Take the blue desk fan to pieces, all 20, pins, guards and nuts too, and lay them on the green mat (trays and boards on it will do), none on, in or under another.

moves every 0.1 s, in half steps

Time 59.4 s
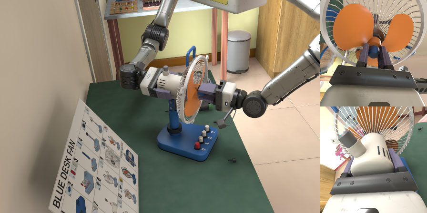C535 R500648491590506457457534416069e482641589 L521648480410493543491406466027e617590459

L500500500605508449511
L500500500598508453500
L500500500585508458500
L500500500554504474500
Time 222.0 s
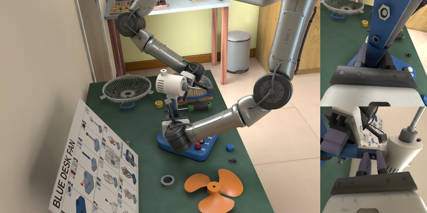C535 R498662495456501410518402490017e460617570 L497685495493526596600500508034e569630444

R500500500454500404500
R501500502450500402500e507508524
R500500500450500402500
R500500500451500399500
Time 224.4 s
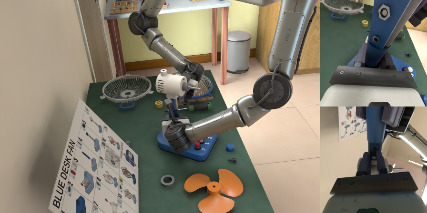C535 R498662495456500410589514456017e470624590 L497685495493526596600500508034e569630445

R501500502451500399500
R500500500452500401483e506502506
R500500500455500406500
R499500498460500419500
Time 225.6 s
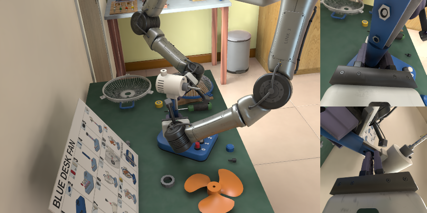C535 R498662495456500410570437466007e472625592 L497685495493526596600500507034e569630445

R500500500550500603500e491496489
R500502500551500605500
R500502500554500605500e491496489
R498502501554500605500
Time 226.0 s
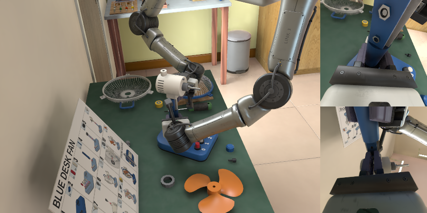C535 R499662495456500410589516456007e471624590 L497685495493526596600500508034e569630445

R498502501552500606500e490496490
R498502501552500606500
R497502499552500606500e490496487
R497502502552500606500
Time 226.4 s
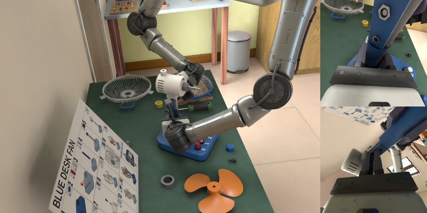C535 R499662495456500410548584476007e469623588 L497685495493526596600500508034e569630444

R496500500552502606500e489494488
R496500500552502606500
R496500500552502606500e489494485
R497500502552500606500
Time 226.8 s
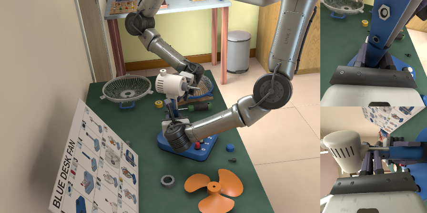C535 R499662495456500410484598508007e467622586 L497685495493526596600499508034e569630444

R496498500552500606500e489492485
R496498500552500606500
R497498499552502606500e488494484
R498496501552502606500
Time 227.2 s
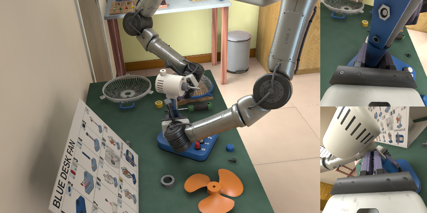C535 R498662495456501410419542540007e465621583 L497685495493526596600499508034e569630445

R497496499552500606500e489492481
R497496499552500606500
R497496499550500607500e490492478
R499496498550498607500
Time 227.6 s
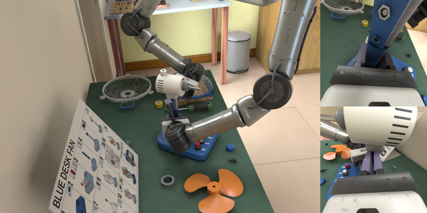C535 R498662495456501410414470542007e463620579 L497685495493526596600500508034e569630445

R499496498552498606500
R499496498552500606500e489492476
R499498498549500606500
R499498498549498606510
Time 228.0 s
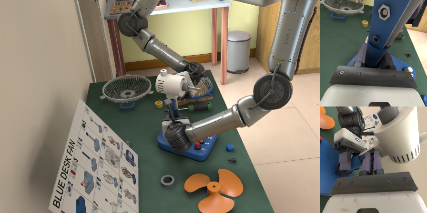C535 R498662495456501410472405513007e461618574 L497685495493526596600500508034e569630444

R500498500548498599500e491490475
R500498500544500588500
R499498498526500554500
R500502500510500522500
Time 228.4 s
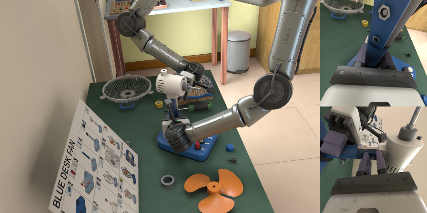C535 R498662495456501410521403489017e460617570 L497685495493526596600500508034e569630444

R500502500
hold
hold
hold
R500500500482500460500
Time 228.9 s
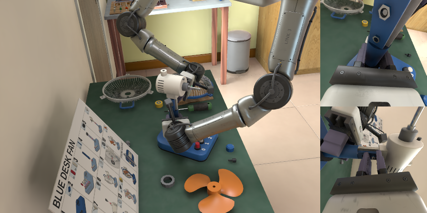C535 R498662495455500410521403489017e460617570 L497685495493526596600500508034e569630444

R500500500462500422500e504504516
R500500500454500404500
R500498500451500403500
R498498501452500401500e508508523
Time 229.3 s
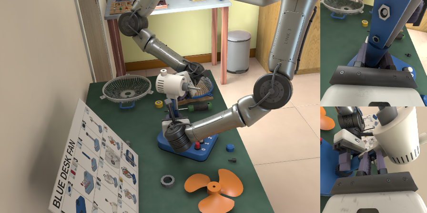C535 R498662495456501410463409518017e461618575 L497685495493526596600500508034e569630445

R498500501452500401500
R499500498451502399500e507506517
R500500500451502399500
R500500500450500402500
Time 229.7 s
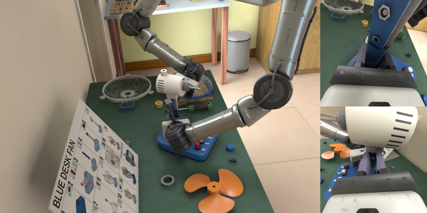C535 R498662495456501410416466541017e463620579 L497685495493526596600500508034e569630444

R498500501450500402500e507506517
R500500500452502401500
R500498500452502401500
R501500502452500401500e508504514
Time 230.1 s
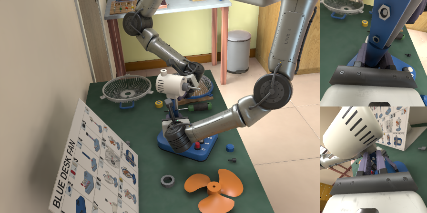C535 R498662495455501410419543541017e465621583 L497685495493526596600500508034e569630444

R498500501451500399500
R499500498450500402500
R500502500452502401500e510506513
R500500500452502401500
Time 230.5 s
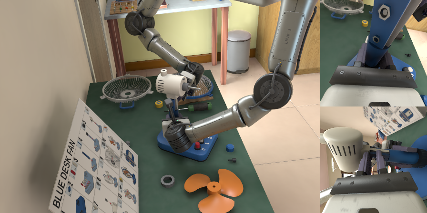C535 R498662495456501410480597511017e467622586 L497685495493526596600500508034e569630444

R499500498451500399500e506502510
R500500500451500399500
R500500500450502402500e508504509
R500500500452502401500
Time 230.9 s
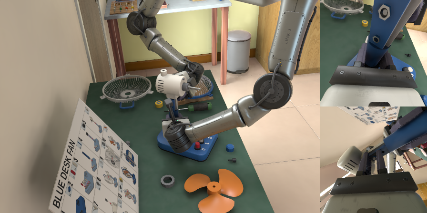C535 R498662495456500410549584476017e468623588 L497685495493526596600500508034e569630444

R500500500452500401500e507504508
R500500500452500401500
R500500500450500402500e507504508
R500500500452500401500
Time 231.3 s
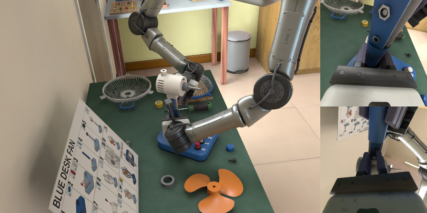C535 R498662495456501410586530458017e470624590 L497685495493526596600500508034e569630444

R500500500452502401500
R500500500452502401500e508502507
R502500499450500402483
R499500498453500407500
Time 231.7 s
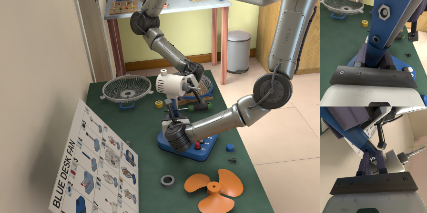C535 R498662495456500410575444463015e472624592 L497685495493526596600500508034e569630445

R500500500460500419500e503504505
R500500500476500449500
hold
hold
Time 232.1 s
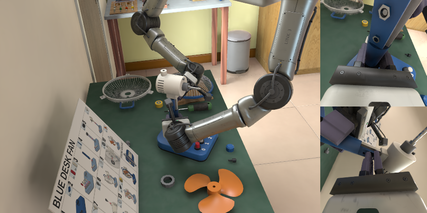C535 R498662495456501410554420473007e472625593 L497685495493526596600500508034e569630444

hold
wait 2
R498500501519500537500
R498500501537500576500e494496494
R498500501546500596500
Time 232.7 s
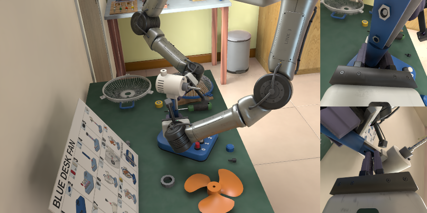C535 R498662495456500410572440464007e472625592 L497685495493526596600500508034e569630444

R498500501548500599500
R498500501549500601500e491496492
R498500501551500600500
R498500501550500598500e490494490
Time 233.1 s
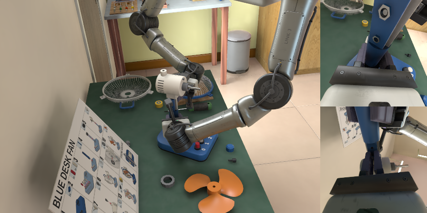C535 R498662495456500410590506456007e471624590 L497685495493526596600500508034e569630445

R498500501550500598500
R497500502549500601500e490494490
R498498501549500601500
R498498501551500600500e490494490
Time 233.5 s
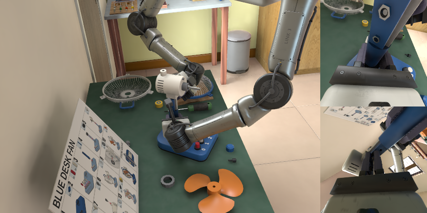C535 R498662495456500410551582475007e469623588 L497685495493526596600499508034e569630445

R498498501550500598500
R498498501550498598500e489494488
R498498501548498599500
R498498501549500601500e489494485
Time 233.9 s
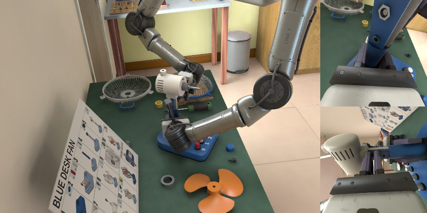C535 R498662495456501410483598509007e467622586 L497685496493526596600499508034e569630445

R498496501549500601500
R500496500548500599500
R498496501548500599500e489494485
R499496498548500599500
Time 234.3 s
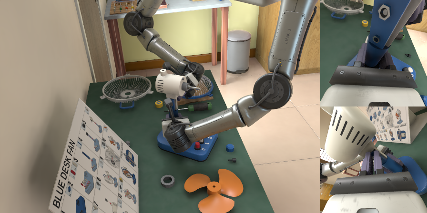C535 R498662495456501410425555537007e465621583 L497685496493526596600500508034e569630445

R497496499549500601500
R500496500549500601500e490492483
R500496500548498599500
R499496498548498599500
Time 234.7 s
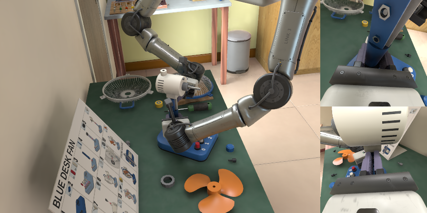C535 R498662495455501411411488544007e463620580 L497685496493526596600500508034e569630445

R499496498548498599500e488492479
R500496500548498599500
R500498500548498599500e489490476
R500498500548498599500
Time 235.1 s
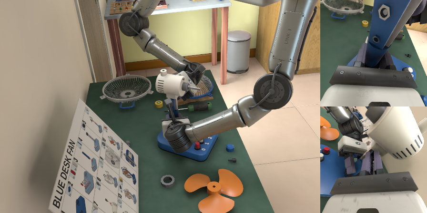C535 R498662495455501411452415523007e462619576 L497685496492526596600500508034e569630445

R499498498548498599510
R500498500545498594509e489490476
R500498500541498583500
R500498500524500551500
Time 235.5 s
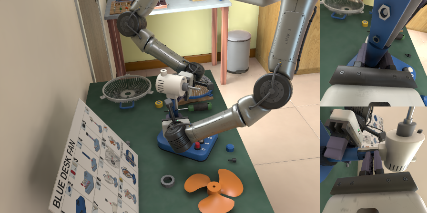C535 R498662495456500410516402492008e460617571 L497685495493526596600500508034e569630445

R500500500509500520500
hold
hold
hold
hold
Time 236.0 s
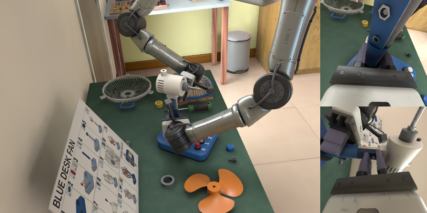C535 R498662495456500410525404488016e460617570 L497685495493526596600500508034e569630445

R500498500481500458500
R500498500459500417500e505506520
R500500500450500397500
R499500498449500395500e507508521
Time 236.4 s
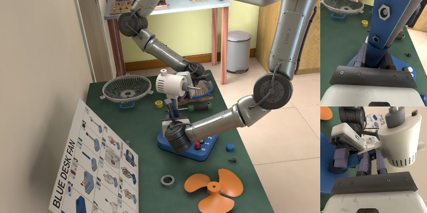C535 R499662495456500410479403510016e461618574 L497685495493526596600500508034e569630444

R498500501449502395500
R500498500448502394500e509506520
R500500500448500394500
R499500498448500394500
